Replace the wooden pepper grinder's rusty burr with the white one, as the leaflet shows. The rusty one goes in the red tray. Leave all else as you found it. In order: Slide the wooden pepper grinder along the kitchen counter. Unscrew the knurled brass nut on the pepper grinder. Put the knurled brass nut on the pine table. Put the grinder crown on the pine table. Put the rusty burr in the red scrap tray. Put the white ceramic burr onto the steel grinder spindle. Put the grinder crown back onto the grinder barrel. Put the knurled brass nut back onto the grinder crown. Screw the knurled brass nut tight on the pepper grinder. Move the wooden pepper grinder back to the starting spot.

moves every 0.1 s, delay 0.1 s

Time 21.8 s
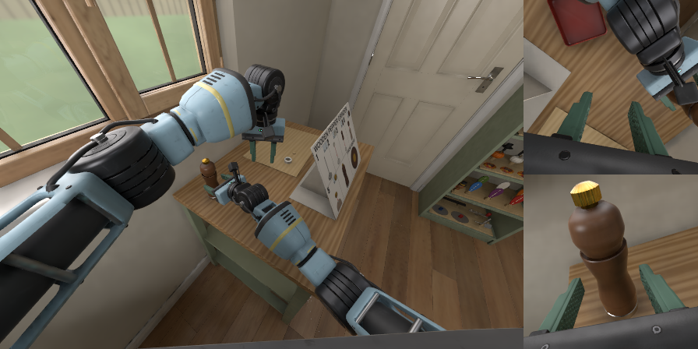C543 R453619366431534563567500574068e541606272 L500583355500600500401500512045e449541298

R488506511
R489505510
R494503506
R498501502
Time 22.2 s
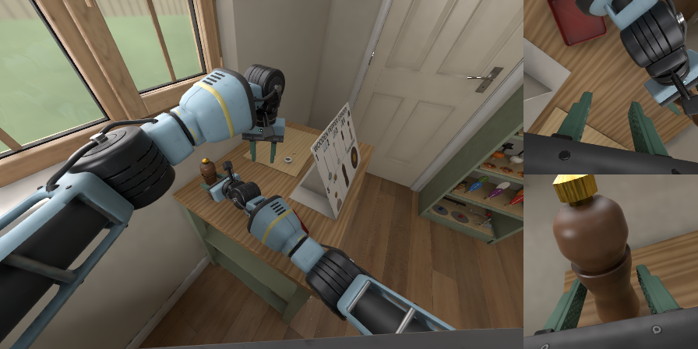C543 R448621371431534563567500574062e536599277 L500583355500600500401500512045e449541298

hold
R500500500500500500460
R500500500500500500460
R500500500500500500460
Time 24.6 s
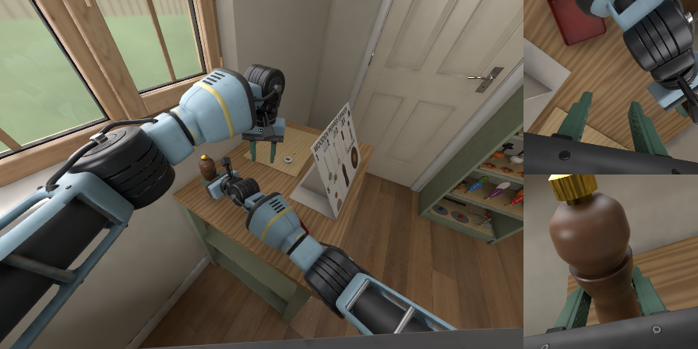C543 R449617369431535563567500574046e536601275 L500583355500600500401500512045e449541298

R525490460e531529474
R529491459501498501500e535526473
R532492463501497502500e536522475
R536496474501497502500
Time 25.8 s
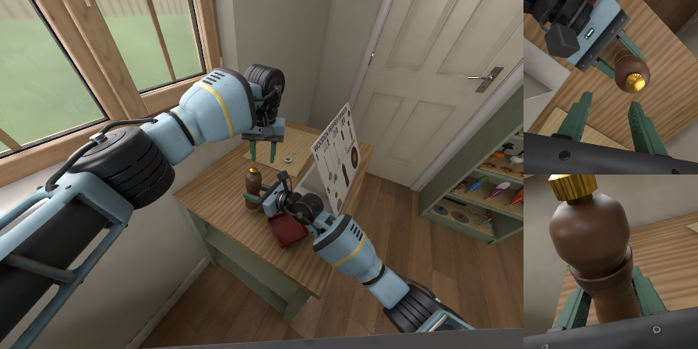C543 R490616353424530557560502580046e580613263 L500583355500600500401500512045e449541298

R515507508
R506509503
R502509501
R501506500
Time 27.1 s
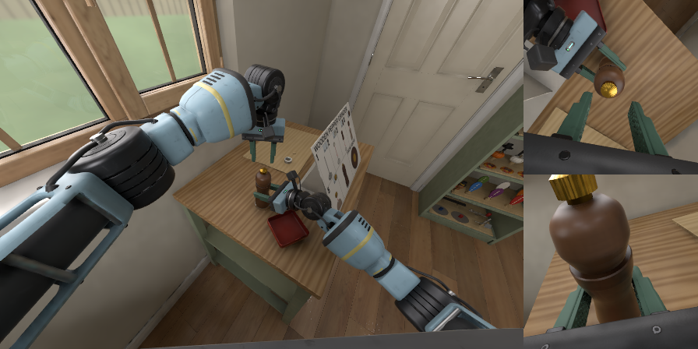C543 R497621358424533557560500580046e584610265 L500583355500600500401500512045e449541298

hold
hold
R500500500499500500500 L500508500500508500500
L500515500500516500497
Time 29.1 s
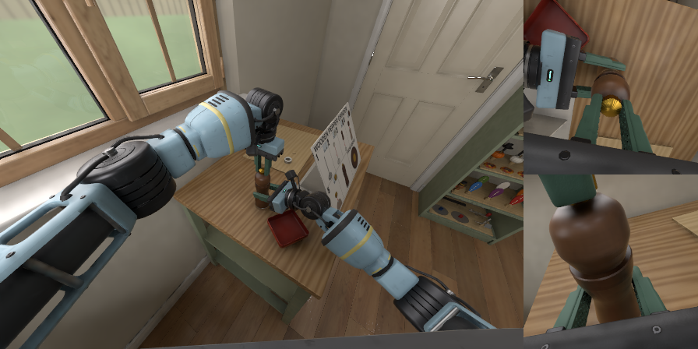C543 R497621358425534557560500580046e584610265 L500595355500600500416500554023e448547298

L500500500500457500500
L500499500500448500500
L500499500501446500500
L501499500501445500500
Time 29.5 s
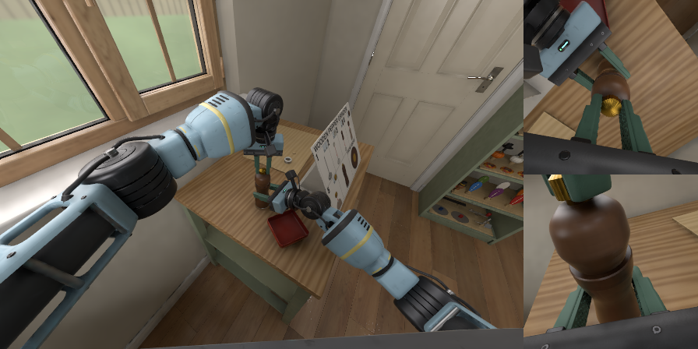C543 R497621358425534556560500580046e584610265 L500595355500600500400500494023e448547298

L500499500501445500500e501505499
L500499500501446500500
L500499500501446500500
L501498500501445500500
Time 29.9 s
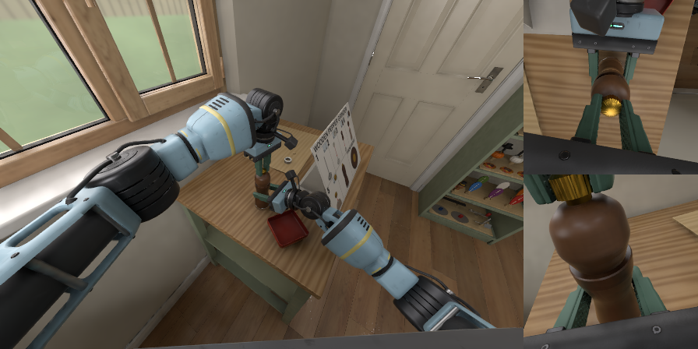C543 R496622358425534556560500580046e584610266 L499595355500600500437500422023e448549298

L501498500501445500500
L501498500501446500500
L500498500501446500500
L500498500501446500500
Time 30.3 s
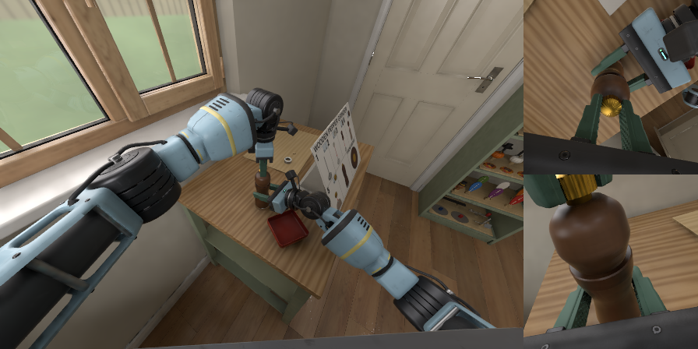C543 R497622358425534556560500580046e584610266 L500595355500600500515500401023e449550298

L500498500501446500500
L500498500501445501500
L500497500501445501500
L500497500501446501500e502504499
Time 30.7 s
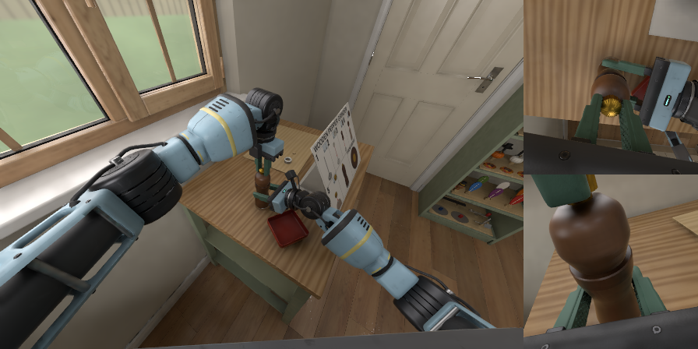C543 R496622358425534556560500580046e584610266 L500595355500600500583500444023e449551298

L500497499501446501500
L500497499501446500500
L500497500501446500500
L500497500500445501500
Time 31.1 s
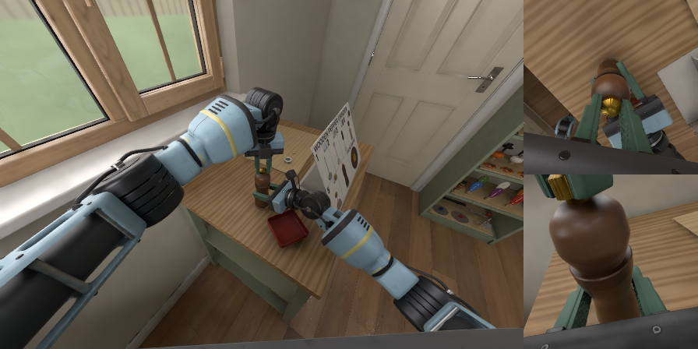C543 R496621358425534556560500580046e584610265 L499595355500600500597500523023e449553298

L501497499500445501500
L501497499501446500500
L500497499501446500500
L500496500500446500500
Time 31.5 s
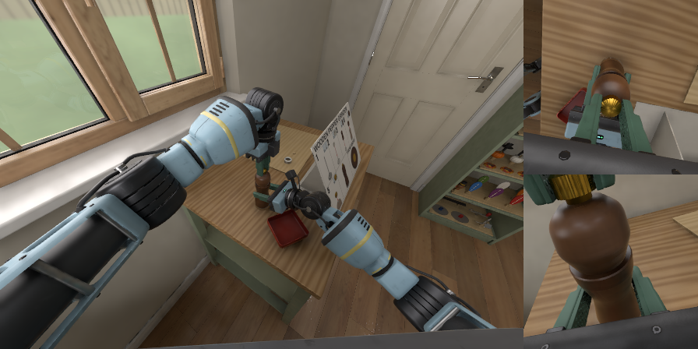C543 R497621358425534556560500580046e584610265 L500595355500600500549500587023e450554297

R500501500 L500496500500446500500e506504498
L500496499500445501500e505505498
L500497499500449501500
L500497499500469500500
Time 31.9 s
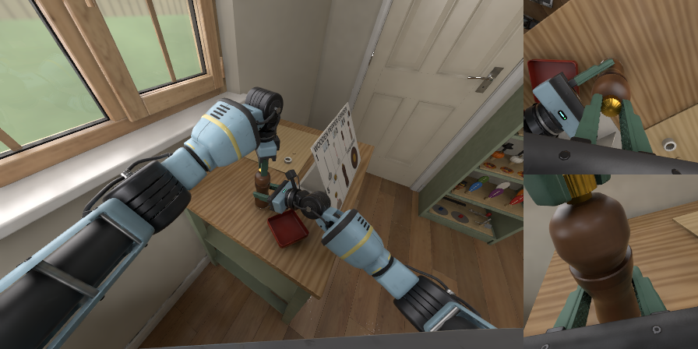C543 R496621357425534556560500580046e584609265 L499595355500600500469500595023e451556297

L500496500500489500500
L500497499500498500500
hold
hold
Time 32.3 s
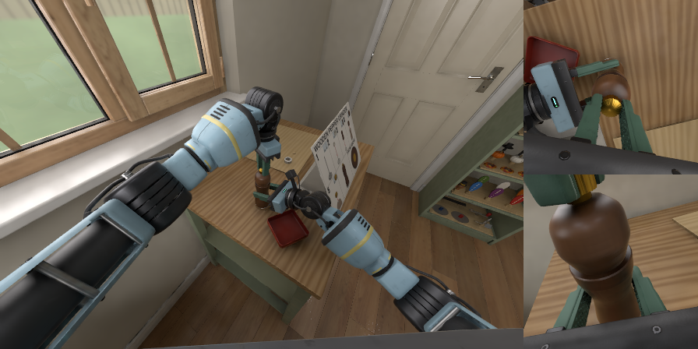C543 R497621358425534556560500580046e584610265 L500595355500600500452500588023e452556297

L500496500500500500510
hold
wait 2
L500497499
hold
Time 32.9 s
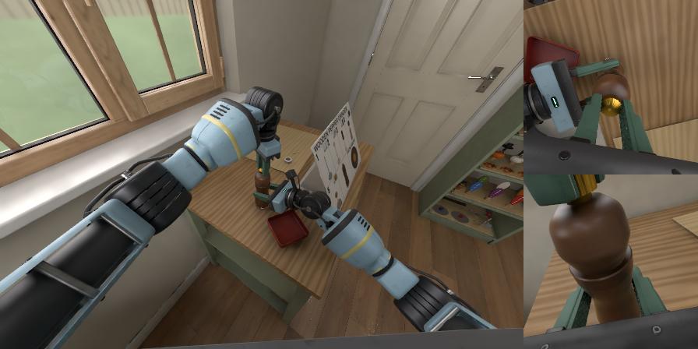C543 R497621358425534556560500580046e584610265 L500594355500600500452500588031e452556297

L500501500500504500500
L500502500499523500500
L499501500499543500500
L499500500500552500500
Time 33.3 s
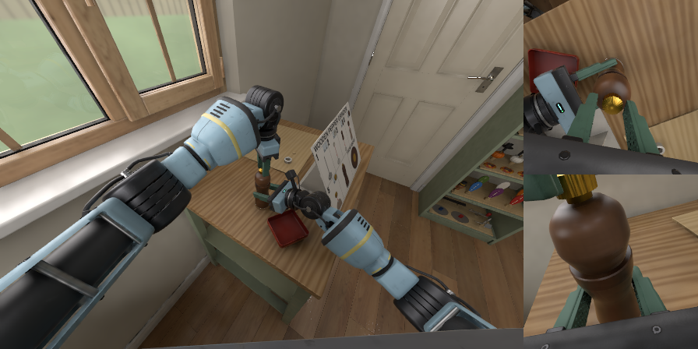C543 R497621358425534556560500580046e584610266 L500594355500600500475500597033e452556297

L500501500500554500500
L500501500499555500500
L500500500499555500500
L500500500500554499500
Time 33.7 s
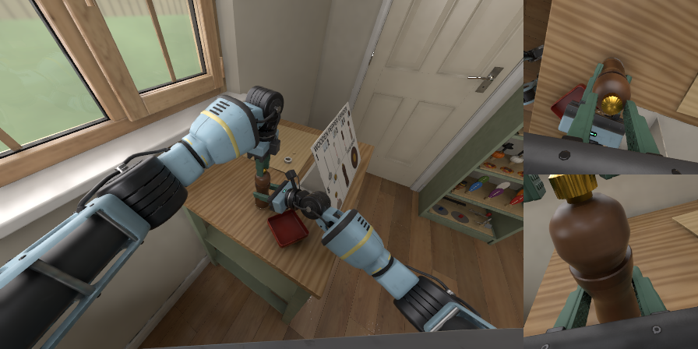C543 R497621358425534556560500580046e584610266 L500594355500600500554500584033e450554297

L500501500500554499500
L499500501499554500500
L500500501499554500500
L501500500500554500500
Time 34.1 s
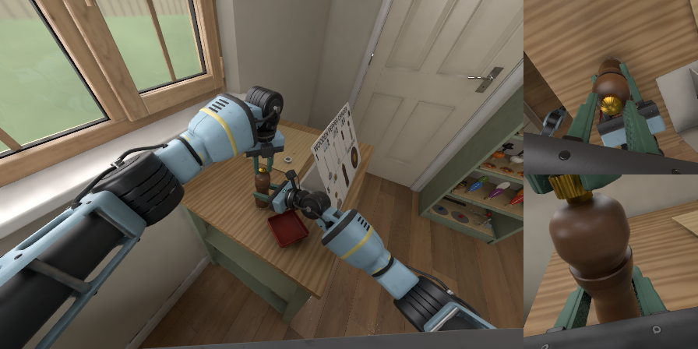C543 R497621358425534556560500580046e584610266 L500594355500600500598500518033e449552298

L500500500500554500500
L500500500499555500500
L500500500499555500500e500500499
L500500500499554499500
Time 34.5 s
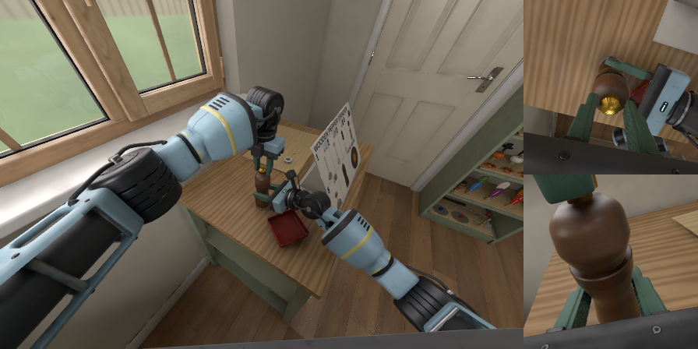C543 R497621358425534556560500580046e584610266 L500594355499600500579500439033e449550298

L500501500499554499500
L499501500500554500500
L500500500500554500500
L500500501499555500500
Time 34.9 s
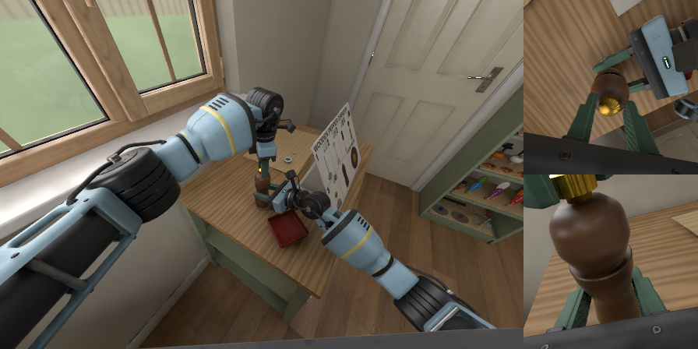C543 R497621358425534556560500580046e584610266 L500595355500600500509500400033e448550298

L500500501499555500500
L500500500499554499500
L500500500499554499500
L500501500500554500500
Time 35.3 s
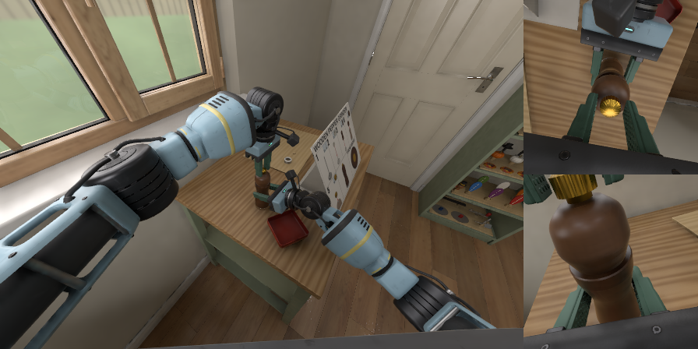C543 R497621358425534556560500580046e584610266 L500595355500600500433500426033e448548298

L500501500500554500500
L499500500499554500500
L500500500499554500500
L500500500499555500500
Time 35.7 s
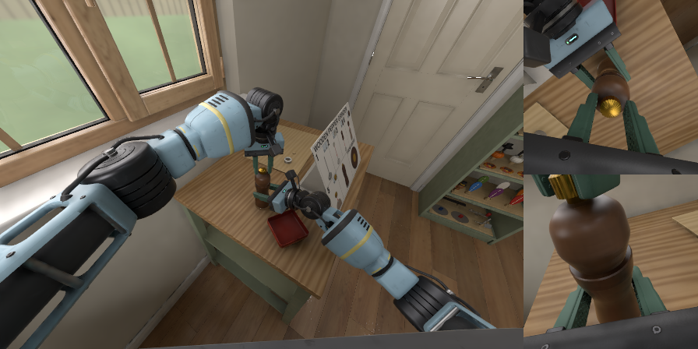C543 R497621358425534556560500580046e584610266 L499595355500600500400500499033e447547298

L500500500499551500500
L500500500500531500500
L500500500500511500500
hold
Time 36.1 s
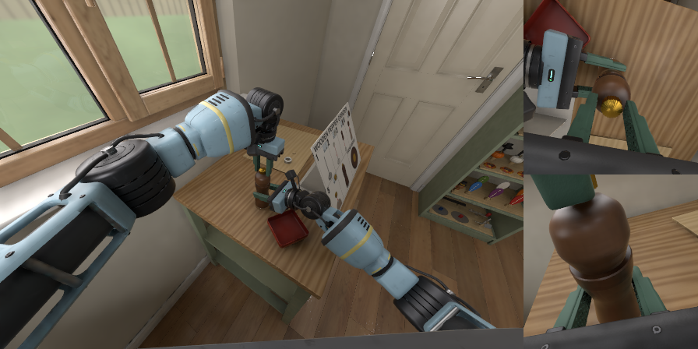C543 R497621358425534556560500580046e584610266 L500595355500600500416500555033e447546298

hold
L500500500500499500467
hold
hold
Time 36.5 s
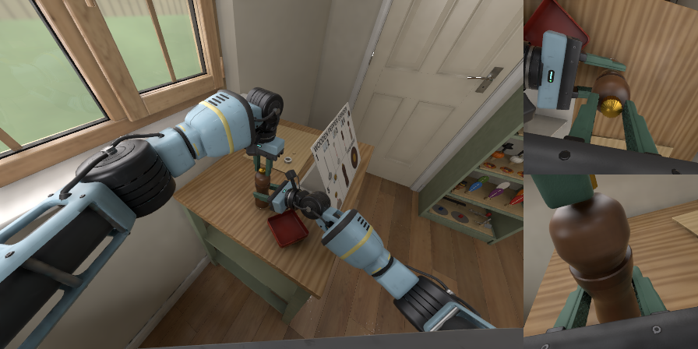C543 R497621358425534556560500580046e584610266 L500595355500600500416500555024e448546298

hold
L501500500500497500500
L501500500500477500500e502505499
L501500500501456500500
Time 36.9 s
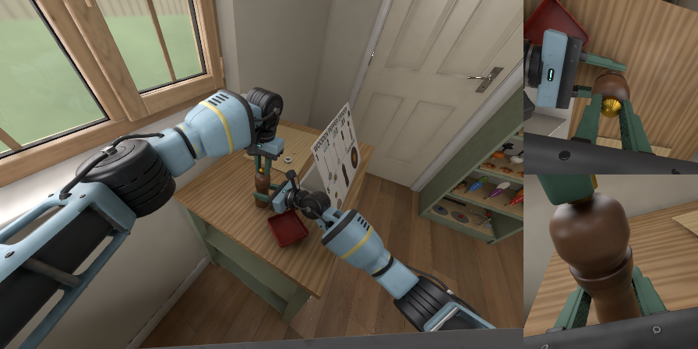C543 R497621358425534556560500580046e584610266 L500595355500600500413500549022e448546298

L500500500501448500500
L500500500501446500500
L500500500501445500500
L500499500501446500500
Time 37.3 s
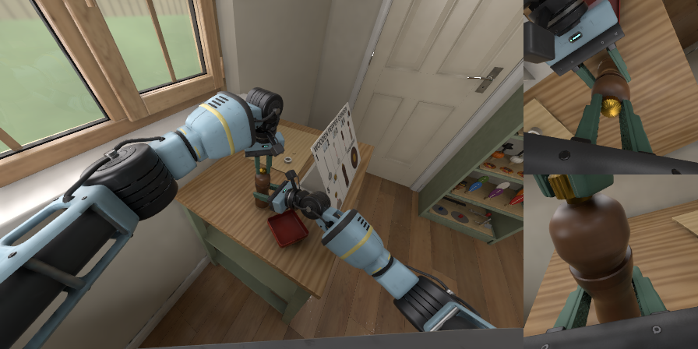C543 R497621358425534556560500580046e584610266 L500595355500600500404500473022e448548298

L500499500501446500500
L500499500500445501500
L500499500500445501500
L500499500501446501500
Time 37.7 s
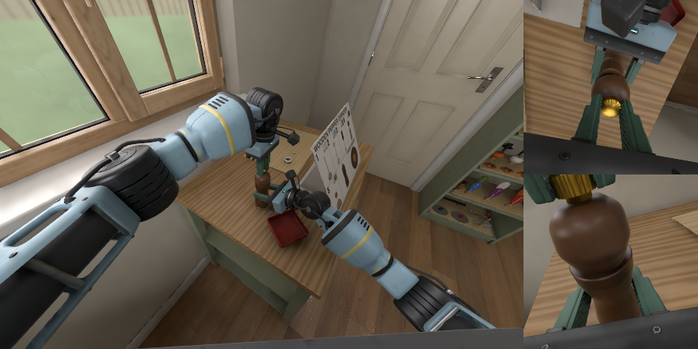C543 R497621358425534556560500580046e584610266 L500595355500600500455500411022e448549298

L500499500501446500500
L500498500501445500500
L500498500501446500500
L500498500501446501500e502505499
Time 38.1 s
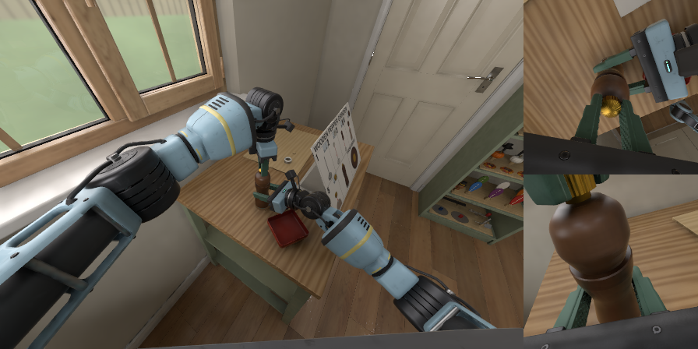C543 R497621358425534556560500580046e584610266 L500595355500600500535500406022e448549298

L500498500501446501500
L500498500501445500500
L500498500501445500500
L500498500500446501500
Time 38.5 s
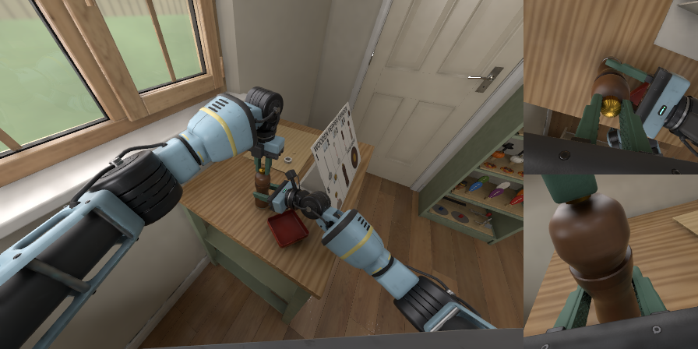C543 R497621358425534556560500580046e584610265 L500595355500600500593500463022e449551298

L500497499500446501500
L500497499501446501500
L500497499501446501500
L500497499500445501500
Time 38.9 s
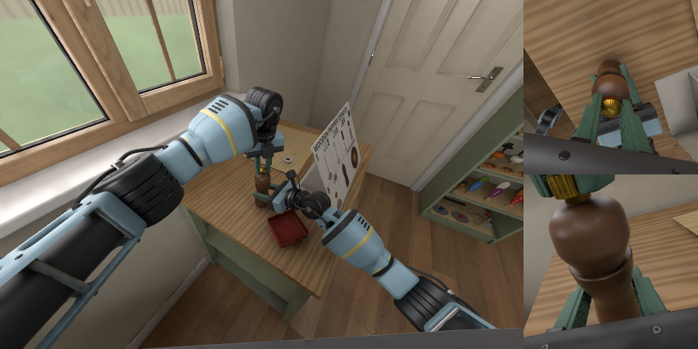C543 R497621358425534556560500580046e584610265 L500594355500600500590500543022e449552298

L501497499500445500500
L501497499500446500500
L500496499500446500500e505504499
L500496499500446500500
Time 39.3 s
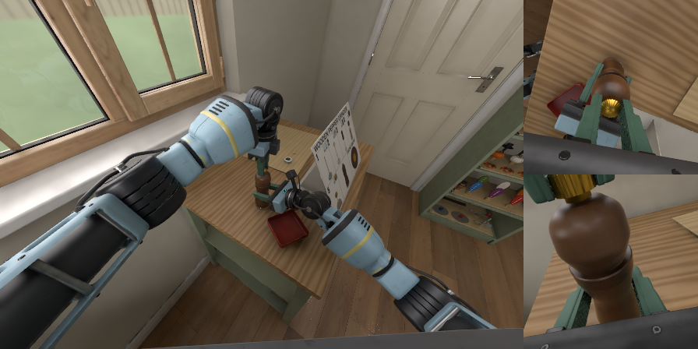C543 R497621358425534556560500580046e584610265 L500594355500600500530500596022e450553297

L500497499500446501500
L500497499500449501500
L501497500500468500500
L501497500500489500500
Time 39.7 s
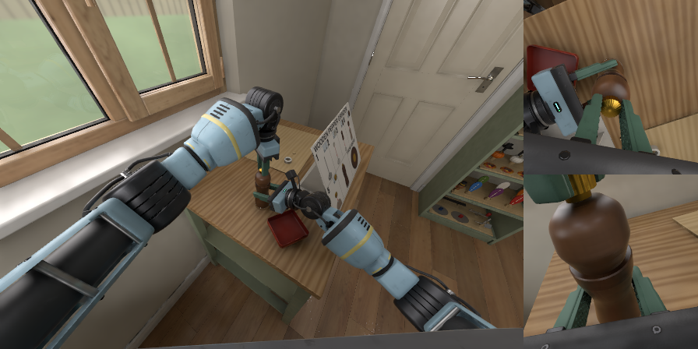C543 R497621358425534556560500580046e584610265 L499595355500600500456500590022e451556297

hold
L500496499
hold
hold
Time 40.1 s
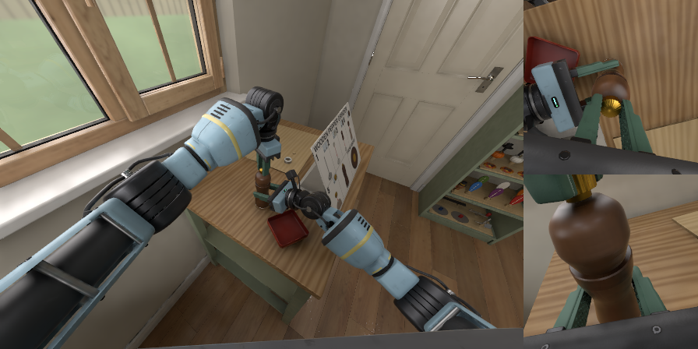C543 R497621358425533556560500580046e584610265 L500594355500600500452500588022e452556297

L500497500500500500510
hold
hold
hold
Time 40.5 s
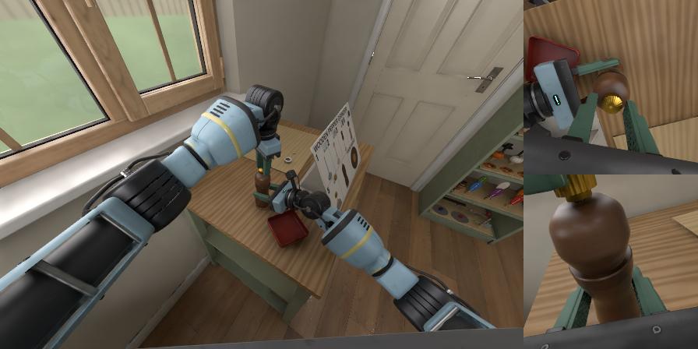C543 R497622358425534556560500580046e584610266 L500593355500600500452500588032e452555297

L500502500500504500500
L500501500500523500500
L499500500499543500500
L499500500499552500500
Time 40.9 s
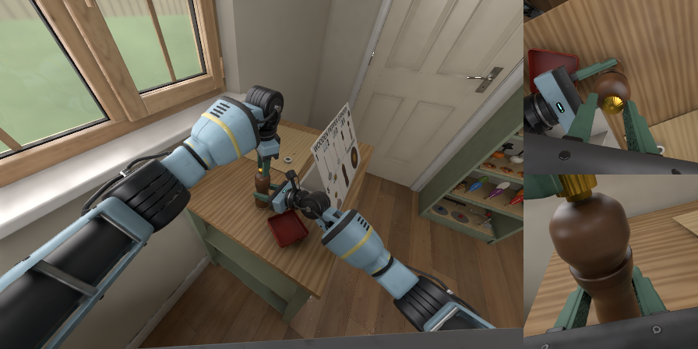C543 R497621358425534556560500580046e584610266 L500594355500600500475500597032e451555297

L500501500500554500500
L500501500500555500500
L500500500499555500500
L500500500499554500500
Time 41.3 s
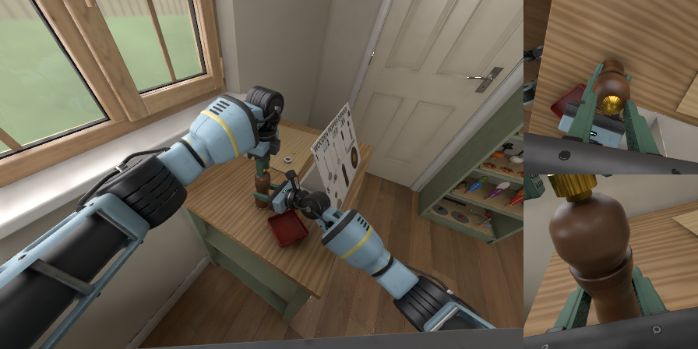C543 R497621358425534556560500580046e584610266 L500594355500600500554500584032e450553297

L500500500499554499500
L499500500499554499500
L499500501500554500500
L500501501500555500500e499501499
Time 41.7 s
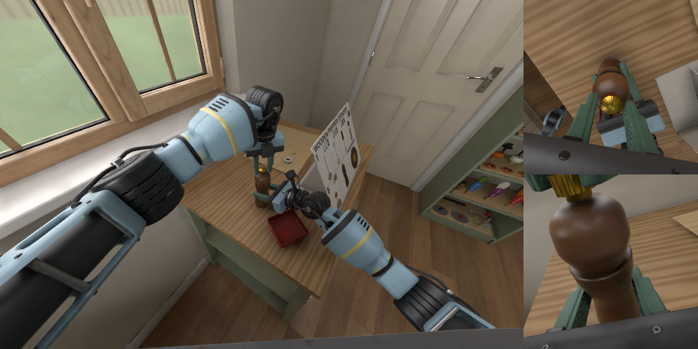C543 R497621358425534556560500580046e584610266 L500594355500600499598500518032e450551298

L500501500499555500500
L500501500499554500500
L500499500500554499500
L500500500499554499500
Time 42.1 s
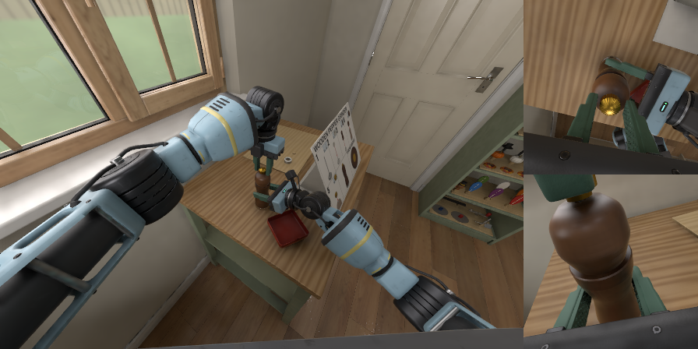C543 R497621358425534556560500580046e584610266 L500594355499600500580500439032e449551298

L500500500499554500500
L501500500500554500500
L500500500500554499500
L499501500499555499500
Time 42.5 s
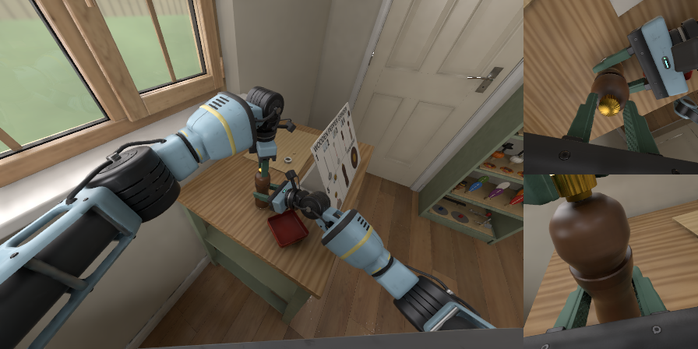C543 R497621358425534556560500580046e584610266 L500594355500600500510500400032e448549298

L499501501499555500500
L500500501500554500500
L501500500500554500500
L500500500499554500500
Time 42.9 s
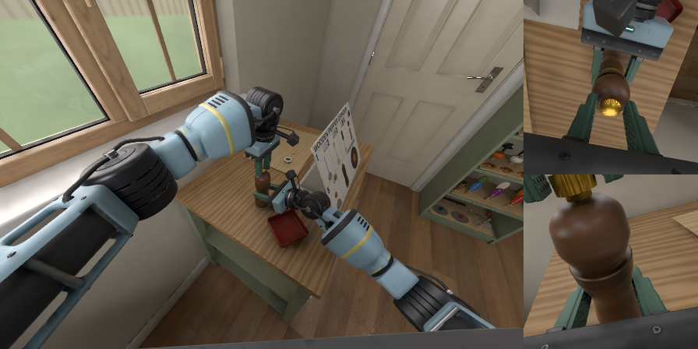C543 R497621358425534556560500580046e584610266 L500595355500600501433501426032e448548298

L500500500499555500500
L500500500499555500500
L500501500499554500500
L500501500500554500500
